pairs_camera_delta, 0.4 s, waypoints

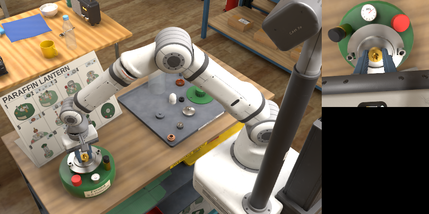R -267 175 1196, 0 72 69, -87 35 -36, 27. Base. Camera 1074, 0 -72 -69

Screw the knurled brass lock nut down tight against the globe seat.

position x=-1 y=+1 z=+1 rotation rx=+0.0 ry=+9.8 rz=+9.4 grip=-27 | base forward=+1 left=+0 turn_left=-0.1
